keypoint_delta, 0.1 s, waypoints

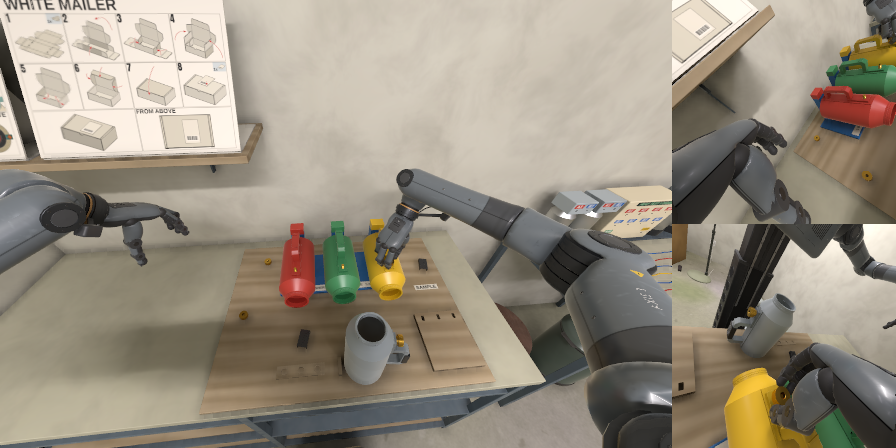R 164 527 441, 0 100 1, -72 1 -70, 25, tips 17 27 123, 25 69 125, 6 67 125, -13 40 66. L -404 387 371, -1 100 0, -35 0 -94, 87, tips 17 5 123, 28 -98 125, 6 -99 125, -17 -99 121. Base. Head -5 41. Camera 723, 0 66 75, 100 0 0

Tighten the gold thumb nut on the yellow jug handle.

R499502498498500496505501502t500504500i500500500m500501500r500500500 L501500500497499495502499503t500501501i500500500m500500500r500500500 B501500500 E505501
